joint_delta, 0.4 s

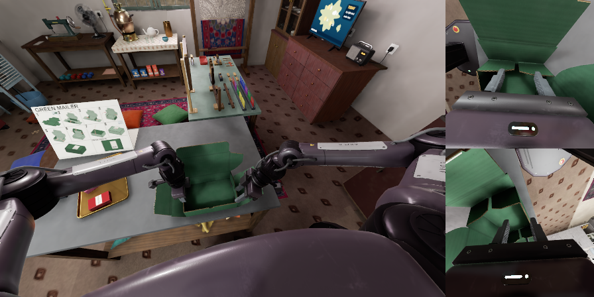R joints 72 71 -106 124 -41 -3 66, 333 -138 912, 4 50 -87, -93 34 16, 44. L joints 73 27 -101 94 -72 -18 62, 424 92 862, 3 0 -100, 100 -7 3, 63. Torso joints 812. Base. Head -15 52. Camera 119 -8 1521, 60 -17 -78, -26 -97 1

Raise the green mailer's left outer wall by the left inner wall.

R515554533492455556645500 L490501492496512495494501 T499 B500500500
